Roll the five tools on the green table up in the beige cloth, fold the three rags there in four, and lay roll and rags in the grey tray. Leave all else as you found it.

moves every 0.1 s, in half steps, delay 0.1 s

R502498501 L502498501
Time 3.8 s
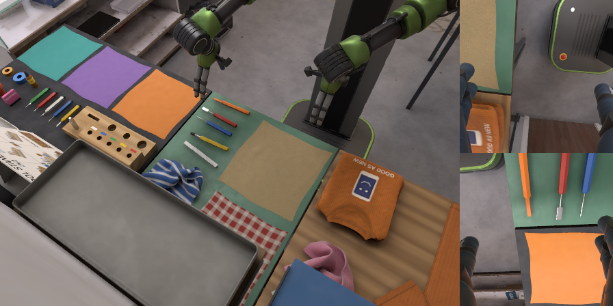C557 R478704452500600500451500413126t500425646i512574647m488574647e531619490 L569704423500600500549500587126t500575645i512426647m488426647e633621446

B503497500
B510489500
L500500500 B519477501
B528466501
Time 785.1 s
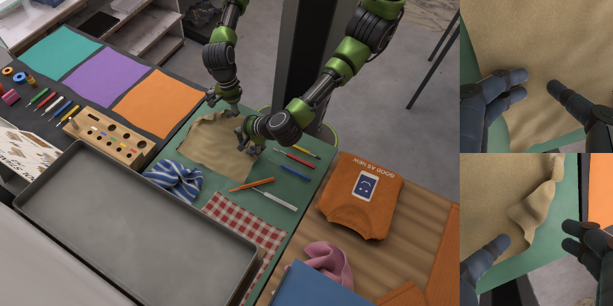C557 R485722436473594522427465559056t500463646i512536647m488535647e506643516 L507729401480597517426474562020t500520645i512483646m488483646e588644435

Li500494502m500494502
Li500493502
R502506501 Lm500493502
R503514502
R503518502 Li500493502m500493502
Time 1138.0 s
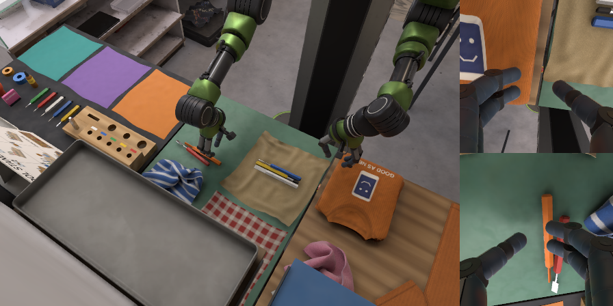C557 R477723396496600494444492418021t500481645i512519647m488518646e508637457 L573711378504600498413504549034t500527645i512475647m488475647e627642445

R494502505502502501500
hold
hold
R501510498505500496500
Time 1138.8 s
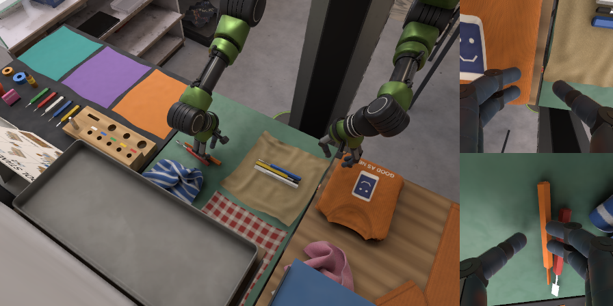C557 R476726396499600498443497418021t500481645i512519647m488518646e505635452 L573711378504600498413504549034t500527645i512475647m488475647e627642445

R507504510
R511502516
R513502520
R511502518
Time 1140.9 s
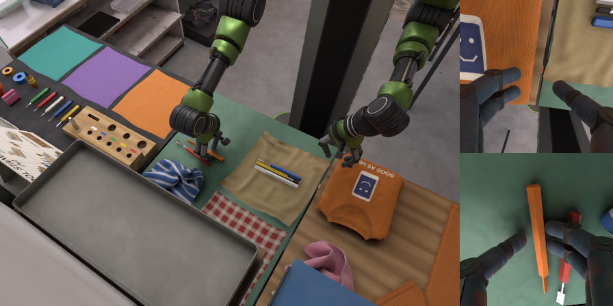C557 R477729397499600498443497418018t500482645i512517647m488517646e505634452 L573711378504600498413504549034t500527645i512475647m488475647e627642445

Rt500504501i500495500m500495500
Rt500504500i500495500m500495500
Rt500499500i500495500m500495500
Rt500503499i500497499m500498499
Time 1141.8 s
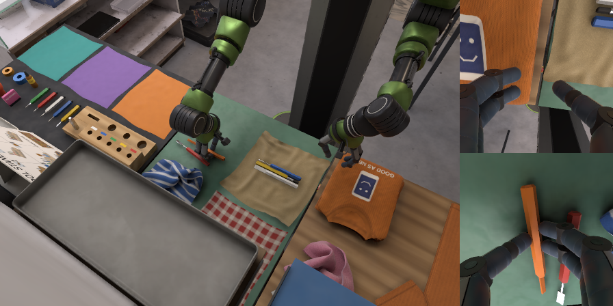C557 R477729397499600498443497418008t500487644i512512647m488512646e505634452 L573711378504600498413504549034t500527645i512475647m488475647e627642445

R500500500
Rm500491496
hold
hold
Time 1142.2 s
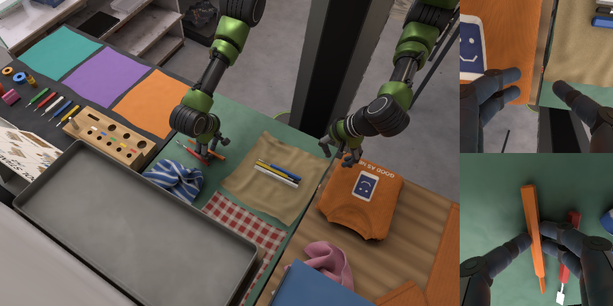C557 R477729397499600498443497418008t500487644i512511647m488512646e505634451 L573711378503600498413504549034t500527645i512475647m488475647e627642445

R502484501496496502500
R503470502491490506500
R506462502488488509500
R510464503486488509500
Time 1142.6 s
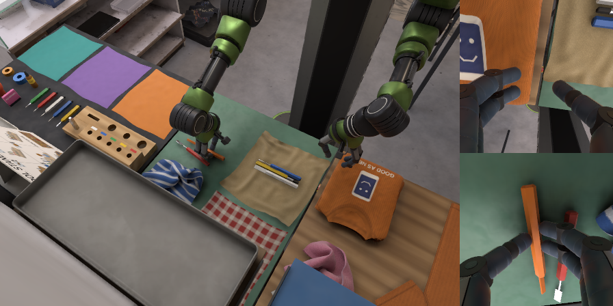C557 R477727397497600495446494416008t500487644i512511647m488512646e508637456 L573711378504600498413504549034t500527645i512475647m488475647e627642445

R518470499486492509500
R534476495487496508500
R557480488487500508500
R578484484487502508500
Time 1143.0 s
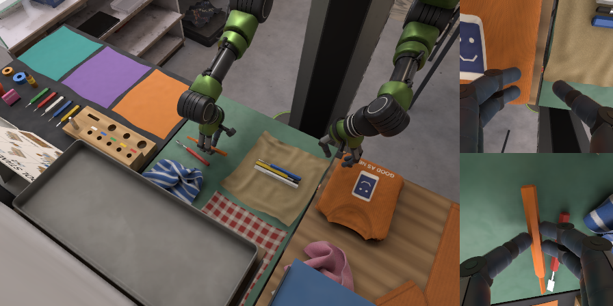C557 R481721396492599486450484415008t500487644i512511647m488512646e513640464 L573711378504600498413504549034t500527645i512475647m488475647e627642445

R596486480487502508500
R605488477485502506500
R608490477485500506500
R607494478485500506500
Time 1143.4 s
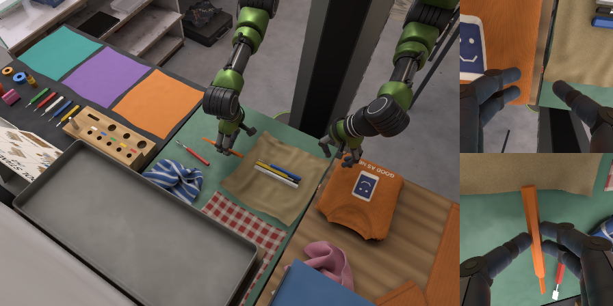C557 R497719392487597479450475417008t500487644i512511647m488512646e520642471 L573711378504600498413504549034t500527645i512475647m488475647e627642445

R604498479488500506500
R603502480489502504500
R604504479491500506500
R606508480491500506500
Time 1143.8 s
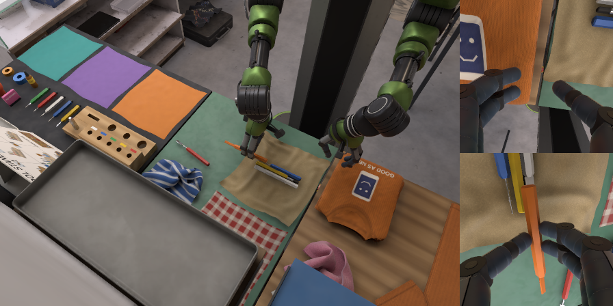C557 R515719388483595472451467419008t500487644i512511647m488512646e523642473 L573711378504600498413504549034t500527645i512475647m488475647e627642445

R603510480491500506500
R596512483489500504500
R578512486489500504500
R557514491492500504500
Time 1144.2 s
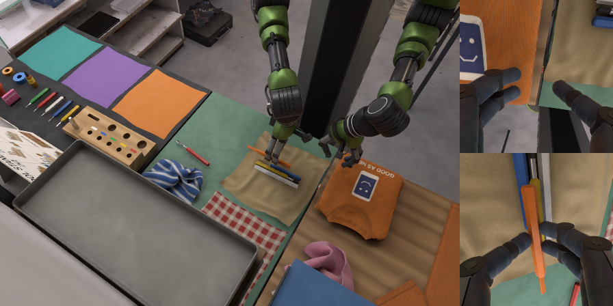C557 R532721384479592467452461421008t500487644i512511647m488512646e526642472 L573711378504600498413504549034t500527645i512475647m488475647e627642445

R533514493493500502500
R518516496
R511518498
R507520500
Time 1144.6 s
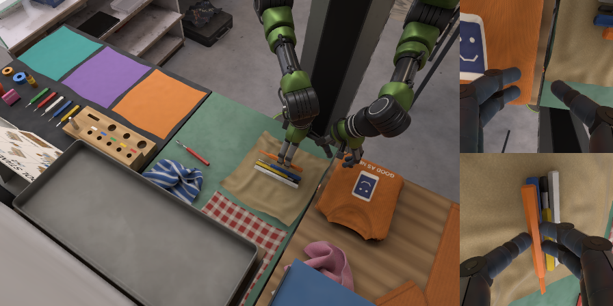C557 R538723382479591464452458423008t500487644i512511647m488512646e526642471 L573711378503600498413504549032t500524645i512475647m488475647e627642446

R504522501 Lt500503501
R503522500
R502516501 Lt500503501
Rt500510496i500489495
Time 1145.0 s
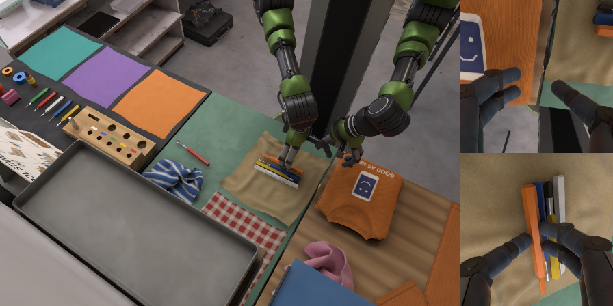C557 R539726381481591464451459423008t500487644i512511647m488512646e527641469 L573711378503600498413504549033t500525646i512475647m488475647e628642446

Lt500502500
hold
hold
Rt500505498i500495498m500495498
Rt500501500i500500501m500499500
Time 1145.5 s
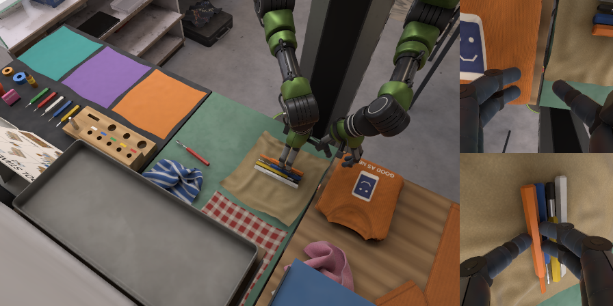C557 R539727381479591465451459423008t500486644i512511646m488512646e527641468 L573711378503600498413504549034t500527646i512475647m488475647e628642446

Rt500499500i500502500m500502500
Rt500497500i500503500m500503500
Rt500496500i500503499m500504500 Lt500501499
Ri500503500
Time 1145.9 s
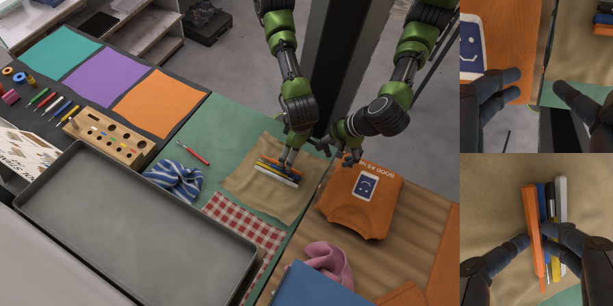C557 R539727381479591465451459423013t500484645i512514647m488514646e527641468 L573711378503600498413504549034t500527646i512475647m488475647e628642446

Ri500505500m500503500
Rt500499500m500503500 Lt500501500
Rt500499500
hold
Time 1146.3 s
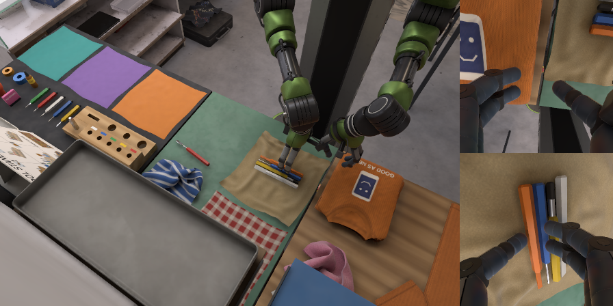C557 R539727381479591465451459423020t500481645i512518647m488518646e527641468 L573711378503600498413504549034t500527645i512475647m488475647e628642446

hold
Rt500499501
hold
Lt500500501
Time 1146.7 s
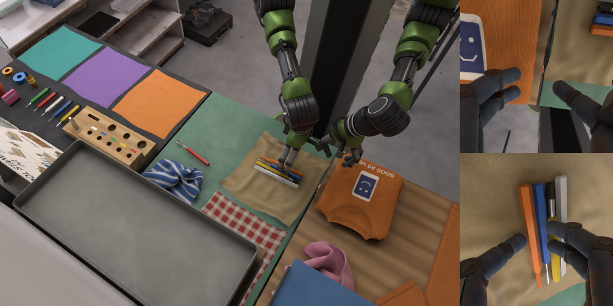C557 R539727381479591465451459423022t500480645i512519647m488519647e527641468 L573711378503600498413504549034t500527645i512475647m488475647e628642446

hold
R501494508
R503478512
R502468514
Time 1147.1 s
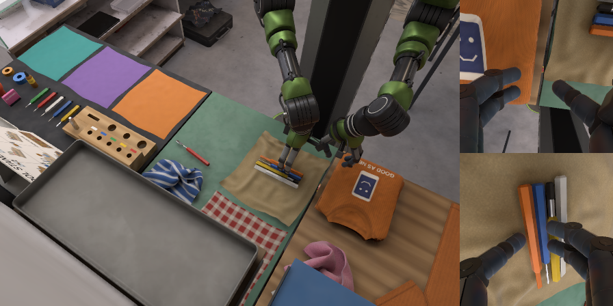C557 R539727381479591465451459423022t500480646i512519647m488519647e527641468 L573711378503600498413504550034t500526646i512475647m488475647e628642446

R502462514
R490466513500496500500
R476472512504494498500 Lt500500499
R448478513508494496500
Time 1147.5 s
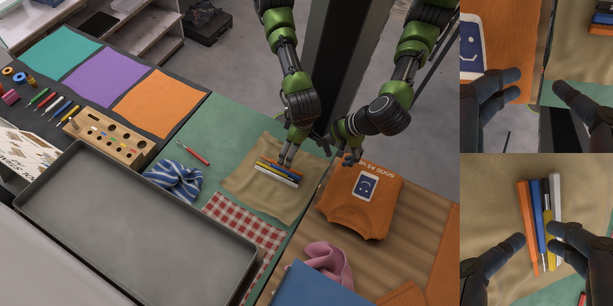C557 R538721383479592466451460423022t500480646i512519647m488519647e526642471 L573711378502600497413504550034t500526646i512475647m488475647e628642446

R418482513512496494500
R394484515513498492500
R378486515513498492500
R372490516514498491500
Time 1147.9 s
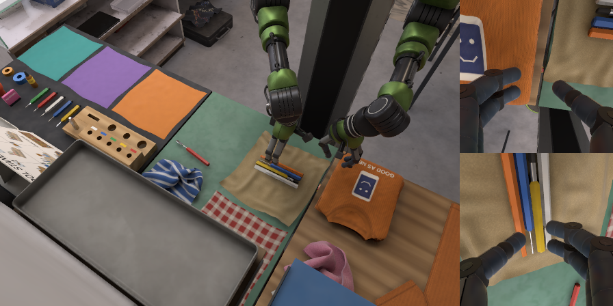C557 R524718385484595472451468419022t500480646i512519647m488519647e523642471 L573711378503600498413504549034t500526645i512475647m488475647e627642445

R375492516514498491500
R385496516513500492500
R395498516512504494500
R405502516511508496500
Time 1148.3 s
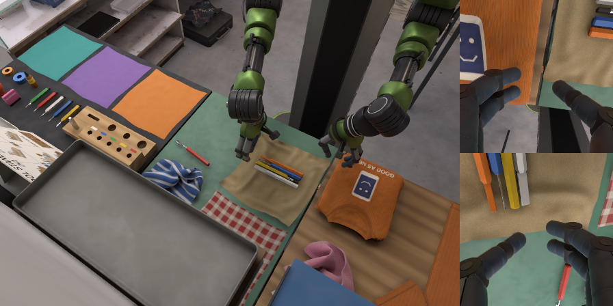C557 R503717388490597480450477416022t500480646i512519647m488519647e519641466 L573711378503600498413504549034t500526645i512475647m488475647e627642445

R411502515510512497500
R414506515510512497500
R415508516508512496500
R416510514509512494500
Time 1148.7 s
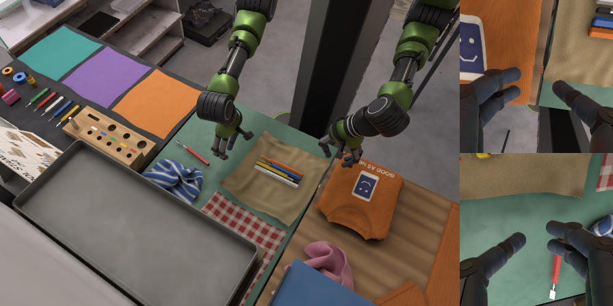C557 R489718390491599485445483418022t500480646i512519647m488519647e515639462 L573711378503600498413504549034t500526645i512475647m488475647e627642445

R420512517509512494500
R422514514509510494500
R424518515508510496500
R439516511507508498500
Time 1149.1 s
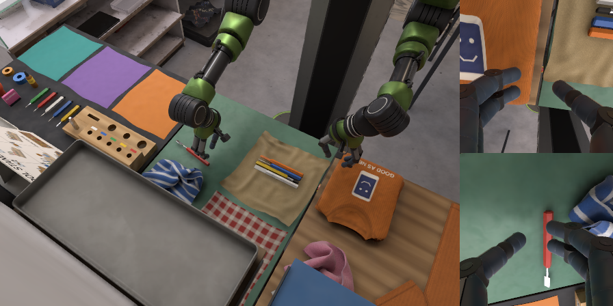C557 R473721393495600492439490422022t500480646i512519647m488519647e505635454 L573711378503600498413504549034t500526645i512475647m488475647e627642445

hold
R486502505
hold
R502498501500500500500
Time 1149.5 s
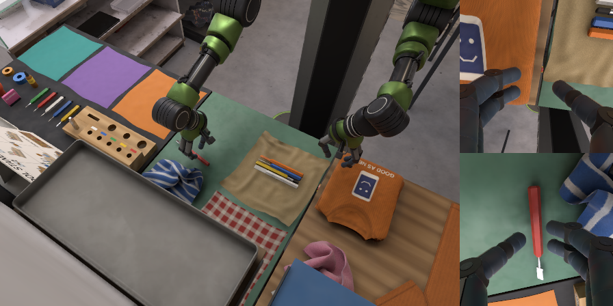C557 R467723394495600495436493423022t500480646i512519647m488519647e501633451 L573711378504600498413504549034t500526645i512475647m488475647e627642445

hold
hold
hold
R499510502500502500500
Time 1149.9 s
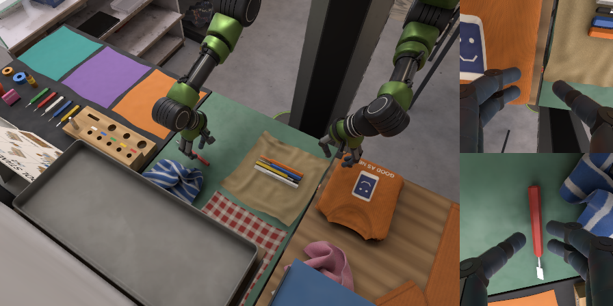C557 R467723394496600495436493423022t500480646i512519647m488519647e501633451 L573711378504600498413504549034t500526645i512475647m488475647e627642445

R497520500
R497526500
R500524500501502498500
R502520501504502498500
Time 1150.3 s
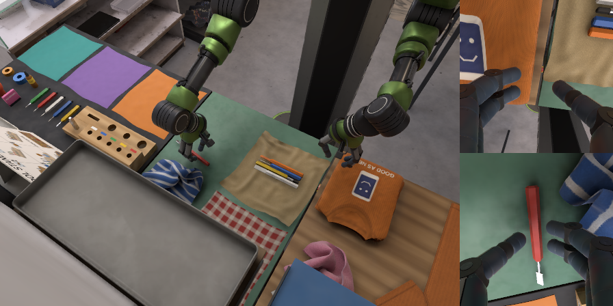C557 R466727394496600495436494424022t500480646i512519647m488519647e499632448 L573711378504600498413504549034t500526645i512475647m488475647e627642445

R500514500505502496500
R502510501505500496500
R502506501
R502504504502500497500
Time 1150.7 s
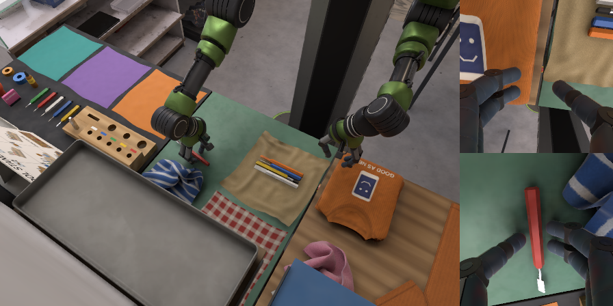C557 R466729394498600498435497424022t500480646i512519647m488519647e497629444 L573711378504600498413504549034t500526645i512475647m488475647e627642445

hold
hold
hold
Rt500505500i500495500m500496500
Rt500506500m500495500
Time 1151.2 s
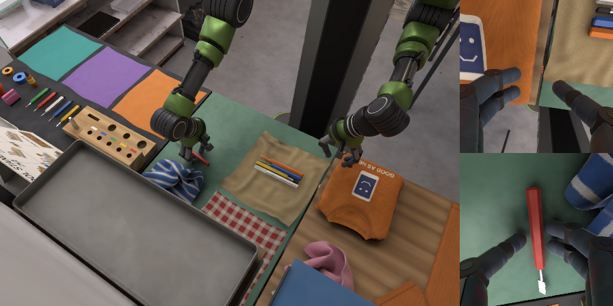C557 R466729394499600499435498424022t500480646i512519647m488519647e496628443 L573711378504600498413504549034t500526645i512475647m488475647e627642445

Ri500494500
R500500500t500506500i500494500m500495500
Rt500506500i500494500m500495500
Rt500501499i500500499m500495500
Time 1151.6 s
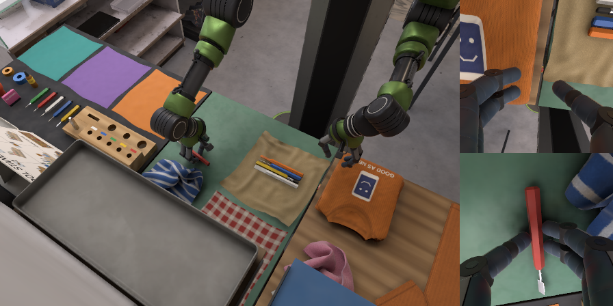C557 R466729394499600499435498424011t500486646i512514647m488514647e496628443 L573711378503600498413504549034t500526645i512475647m488475647e627642445

Rt500505498i500496498m500498499
Rt500509495i500492496m500495497
Rt500514494i500489496m500491496
Rt500514494i500489496
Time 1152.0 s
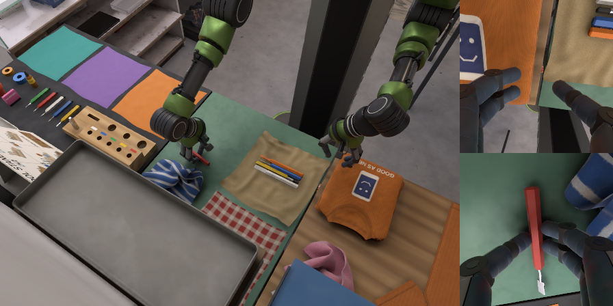C557 R466729394499600499435498424010t500486646i512513647m488513647e495627442 L573711378504600498413504549034t500526645i512475647m488475647e627642445

R502498501m500490496
Ri500489496
Rt500512495
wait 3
R502490501499498502500
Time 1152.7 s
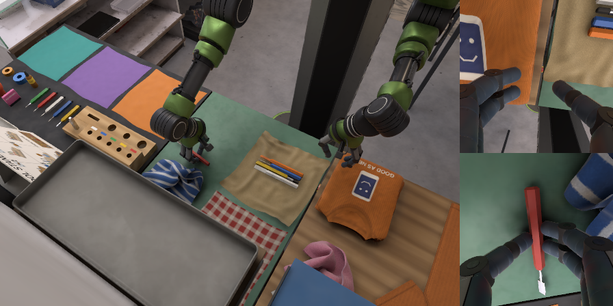C557 R466730394499600499435498424008t500488645i512513647m488513646e496628443 L573711378504600498413504549034t500526645i512475647m488475647e627642445

R502478501496496502500
R503472502495494504500
R503470502495494504500
R506472502496492502500
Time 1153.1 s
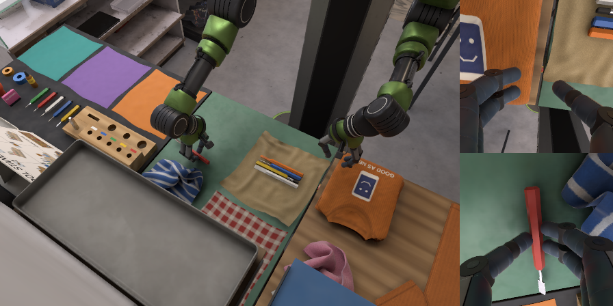C557 R466726394497600496437495422008t500488645i512513647m488513646e499631448 L573711378504600498413504549034t500526645i512475647m488475647e627642445

R508474499496492502500
R519476495496492502500
R536478492498490503500
R564478486499490502500
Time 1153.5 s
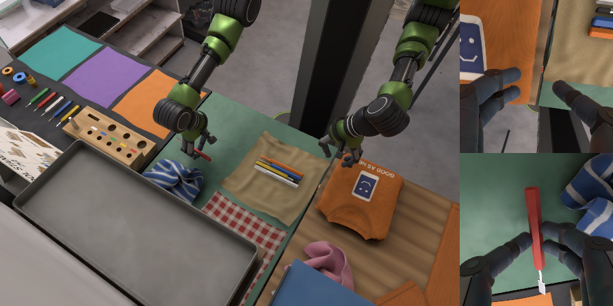C557 R469722393496600494441493420008t500488645i512513647m488513646e503634451 L573711378504600498413504549034t500526645i512475647m488475647e627642445

R590478480499488502500
R611480473499488502500
R622484472499488502500
R626486470500490500500
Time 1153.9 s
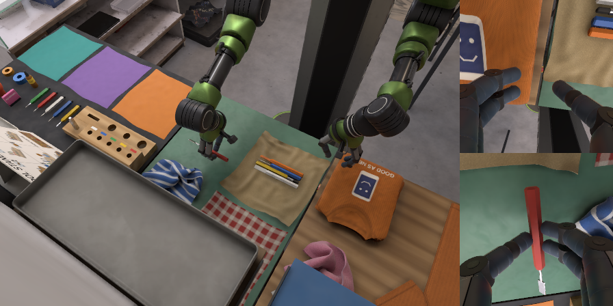C557 R486718388495600493447491416008t500488645i512513647m488513646e511637454 L573711378504600498413504549034t500526645i512475647m488475647e627642445

R623490473500490500500
R619494472501490498500
R615500474501488498500
R618504474502490497500
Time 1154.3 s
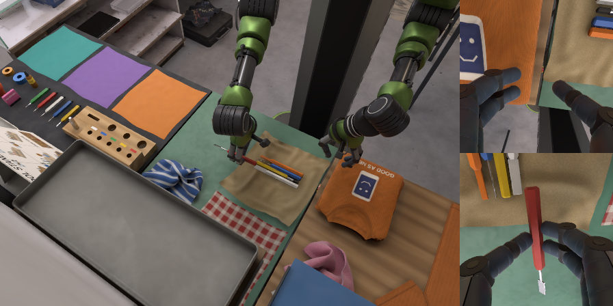C557 R505717384495600493452492413008t500488645i512513647m488513646e516637454 L573711378504600498413504549034t500526645i512475647m488475647e627642445

R619506475502490497500
R617508475502490497500
R607508478502490497500
R585508481504490495500
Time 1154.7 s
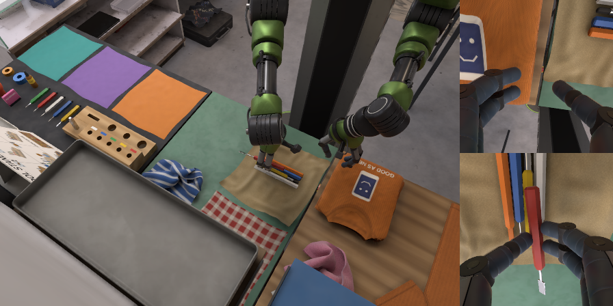C557 R527719379496600495458494409008t500488645i512513647m488513646e523635448 L573711378504600498413504549034t500526645i512475647m488475647e627642445

R562510487504490495500
R535510494
R518512499501496498500
R507510500501498498500
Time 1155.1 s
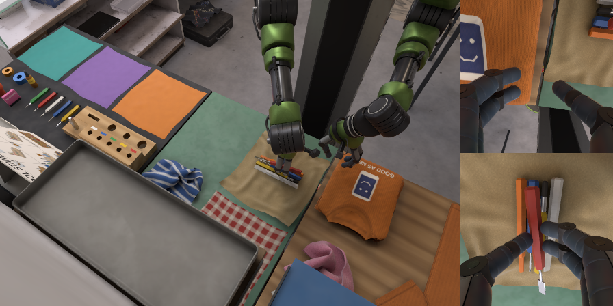C557 R536721377498600497462497408008t500488645i512513647m488513646e526632442 L573711378503600498413504549034t500526645i512475647m488475647e627642445

R504512501
R503512500
R503514500500498500500
R502516501
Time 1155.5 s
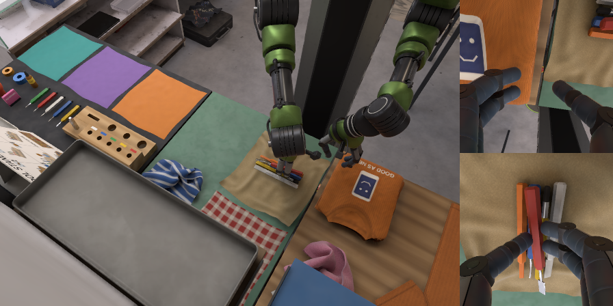C557 R536723376499600498463497407008t500488645i512513647m488513646e526631440 L573711378503600498413504549034t500526645i512475647m488475647e627642445

R502516501500498500500
hold
hold
hold
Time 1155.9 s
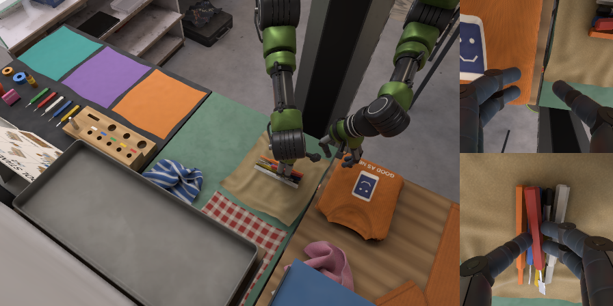C557 R537725376499600498464497407008t500488645i512513647m488513646e527630438 L573711378503600498413504549034t500526645i512475647m488475647e627642445

hold
hold
R500500503t500511496i500488496m500489496
R500502503
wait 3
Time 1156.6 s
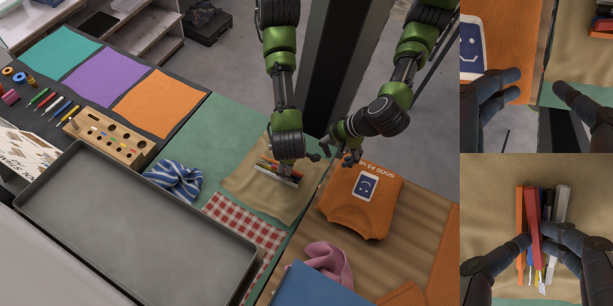C557 R537726376499600498464497407008t500487645i512512647m488512646e527630438 L573711378503600498413504549034t500526645i512475647m488475647e627642445

Rt500509497i500492497m500492497
Rt500503499i500497499m500497499
Rt500499500i500501500m500501500
Rt500498500i500502500m500502500
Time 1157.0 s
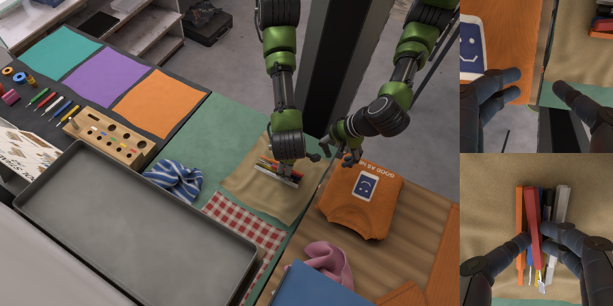C557 R537726376499600498464497407010t500486646i512513647m488513647e527630438 L573711378503600498413504549034t500526645i512475647m488475647e627642445

Rt500497500i500503500m500504500
Rt500496500i500504500m500504500
Rt500495500i500505500m500504500
Rt500495500
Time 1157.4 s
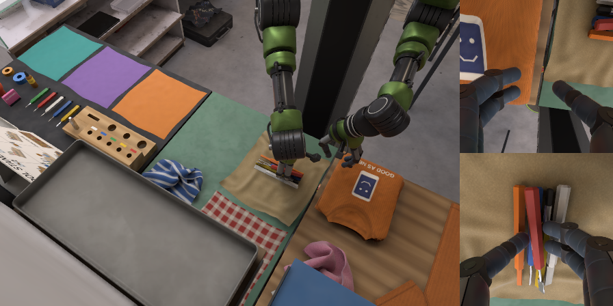C557 R537726376499600498464498407018t500482646i512517647m488517647e527630438 L573711378503600498413504549034t500526645i512475647m488475647e627642445

Rt500495500
Rm500501500
hold
hold
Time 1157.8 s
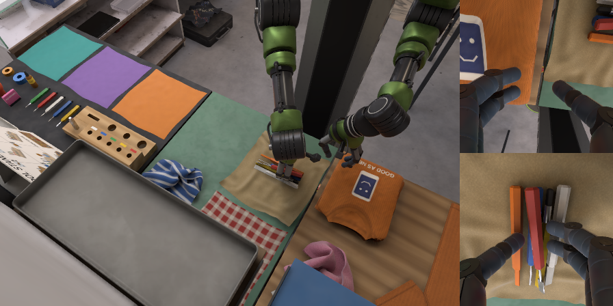C557 R537726376499600498464498407024t500478646i512519647m488519647e527630438 L573711378503600498413504549034t500526645i512475647m488475647e627642445

hold
Rt500501500
hold
R499500502
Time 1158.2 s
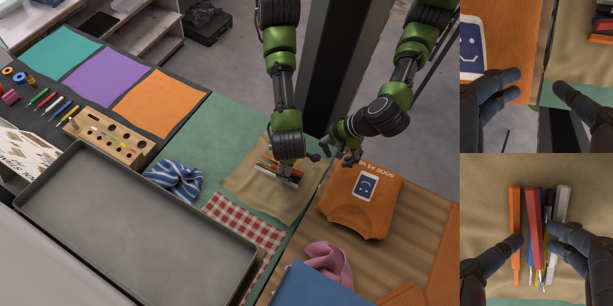C557 R537726376499600498464498407024t500478645i512519647m488519647e527630438 L573711378503600498413504549034t500526645i512475647m488475647e627642445

Rt500501500
Rt500501500
hold
Rt500501500
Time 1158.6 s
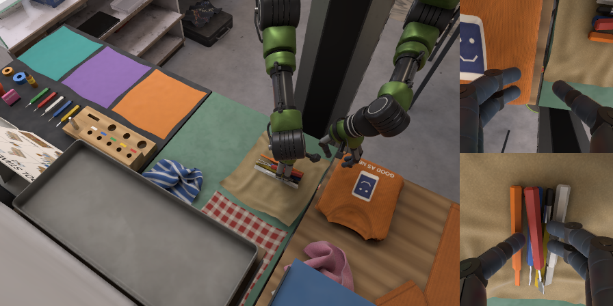C557 R537726376499600498464498407022t500480645i512519647m488519647e527630438 L573711378503600498413504549034t500526645i512475647m488475647e627642445

R500500503
R500498503
R499486504500502500500
R500472503500504500500
R499464502499506502500
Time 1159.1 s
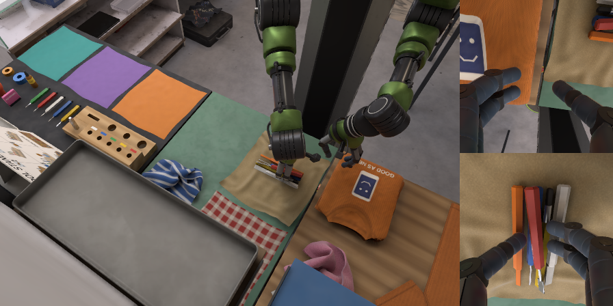C557 R537725377499600498463498407022t500480645i512519647m488519647e526631440 L573711378503600498413504549034t500526645i512475647m488475647e627642445

R499464502497508500500
R498470506497516500500
R497474508498526499500
R493476512500534500500
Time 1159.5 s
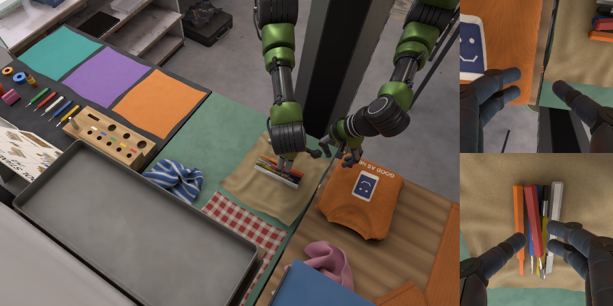C557 R536719377498600497457496410022t500480645i512519647m488519647e526633445 L573711378503600498413504549034t500526645i512475647m488475647e627642445

R489478514500538500500
R484478521498538499500
R481480525498538499500
R477482530498538499500
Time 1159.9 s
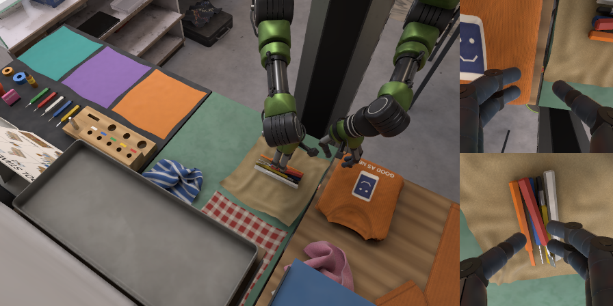C557 R535715379498600497438496421022t500480645i512519647m488519647e524637452 L573711378503600498413504549034t500526645i512475647m488475647e627642445

R473484535500538497500
R471484538500538497500
R467486543498538499500
R465488546500538500500
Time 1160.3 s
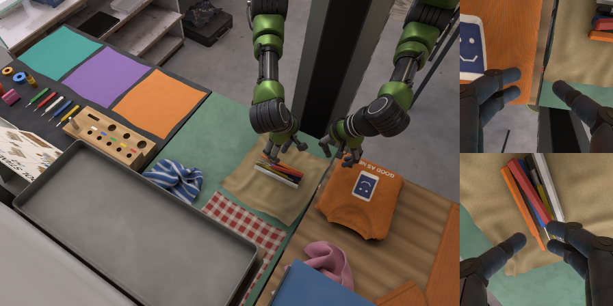C557 R530712385499600497422497438022t500480645i512519647m488519647e522640462 L573711378503600498413504549034t500526645i512475647m488475647e627642445

R463490552500538500500
R459492554500538500500
R459496554498536499500
R471498538498524499500
